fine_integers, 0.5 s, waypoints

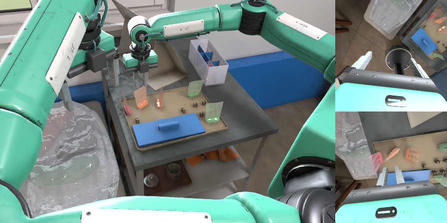R 703 -31 934, 0 1 -100, -43 -90 -1, 22. L 539 268 1159, 0 0 -100, 0 -100 0, 110. Base. Camera 127 510 1530, 46 -57 -68, -75 -66 5
70339,-3060,93432,-30547,6961,-32,2199,53854,26781,115908,-31406,-8,33,11000,0,0,0

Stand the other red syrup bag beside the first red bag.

73730,2055,93160,-30719,6702,-29,2199,53847,26807,115897,-31406,-8,22,11000,3,8,-1
